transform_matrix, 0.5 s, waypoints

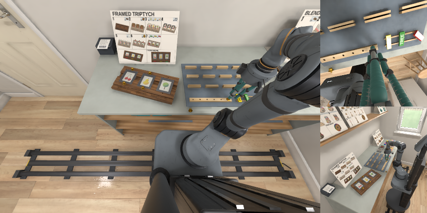R 348 -228 66, 0 0 -100, 52 -85 0, 26. Base. Camera 4 171 564, 47 1 -89, 3 -100 0
matrix: 0.854 0.520 0.000 0.348 0.520 -0.854 0.001 -0.228 0.001 -0.001 -1.000 0.066; gripper: 0.026
base: 0.000 0.000 0.000

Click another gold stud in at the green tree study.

matrix: 0.850 0.527 0.006 0.349 0.527 -0.850 0.001 -0.228 0.006 0.002 -1.000 0.037
